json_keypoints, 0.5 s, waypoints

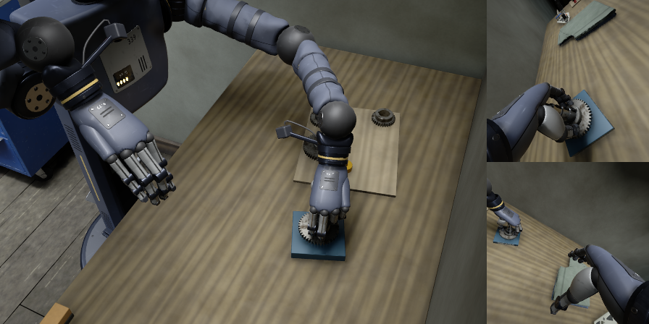R 463 -275 1149, 0 0 -100, 100 0 0, 96, tips 15 -12 123, 21 106 124, 4 106 125, -13 107 122, -28 104 102. L 641 -9 861, 1 0 -100, -43 90 -1, 38, tips 16 -17 124, 25 -70 126, 7 -70 126, -10 -43 56, -22 -42 51. Base. Camera 917 -568 1683, -45 53 -72, 80 60 -5
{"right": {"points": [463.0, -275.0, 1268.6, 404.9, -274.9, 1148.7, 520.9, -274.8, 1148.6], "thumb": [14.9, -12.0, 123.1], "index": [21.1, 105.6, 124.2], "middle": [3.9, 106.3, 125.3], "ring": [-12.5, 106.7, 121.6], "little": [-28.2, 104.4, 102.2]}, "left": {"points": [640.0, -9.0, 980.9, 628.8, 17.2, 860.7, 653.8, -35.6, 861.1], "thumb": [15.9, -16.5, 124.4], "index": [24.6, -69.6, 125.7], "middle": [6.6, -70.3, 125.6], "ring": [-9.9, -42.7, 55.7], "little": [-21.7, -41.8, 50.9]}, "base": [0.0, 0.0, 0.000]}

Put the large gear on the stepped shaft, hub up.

{"right": {"points": [462.2, -274.8, 1269.0, 404.2, -274.8, 1149.1, 520.2, -274.7, 1149.0]}, "left": {"points": [639.1, -9.4, 981.6, 627.2, 18.6, 861.4, 653.9, -37.7, 861.8], "thumb": [15.7, -14.3, 124.5], "index": [24.6, -72.5, 125.8], "middle": [6.6, -73.1, 125.7], "ring": [-10.0, -42.9, 55.4], "little": [-21.3, -41.8, 50.9]}, "base": [0.1, 0.0, 0.000]}
